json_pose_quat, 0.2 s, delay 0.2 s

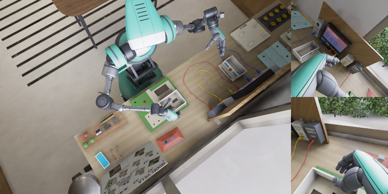R 596 -52 107, -15 61 -77, 99 11 -11, 18, tips 15 30 124, 20 64 126, 4 63 125, -13 64 121, -27 65 109. L 445 313 336, 55 -72 -43, -67 -68 29, 96, tips 15 12 123, 21 -106 124, 4 -106 125, -13 -107 122, -28 -104 102. Base. Camera 640 -355 1261, -21 15 -97, 57 82 1
{"right": {"position": [0.596, -0.052, 0.107], "rotation": [0.281, -0.640, -0.691, -0.183], "gripper": 0.018, "thumb": [0.015, 0.030, 0.124], "index": [0.020, 0.064, 0.126], "middle": [0.004, 0.063, 0.125], "ring": [-0.013, 0.064, 0.121], "little": [-0.027, 0.065, 0.109]}, "left": {"position": [0.445, 0.313, 0.336], "rotation": [0.312, 0.809, -0.245, 0.433], "gripper": 0.096, "thumb": [0.015, 0.012, 0.123], "index": [0.021, -0.106, 0.124], "middle": [0.004, -0.106, 0.125], "ring": [-0.013, -0.107, 0.122], "little": [-0.028, -0.104, 0.102]}, "base": [0.000, 0.000, 0.000]}

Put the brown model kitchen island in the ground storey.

{"right": {"position": [0.598, -0.054, 0.115], "rotation": [0.282, -0.639, -0.692, -0.183], "gripper": 0.019, "little": [-0.027, 0.066, 0.109]}}
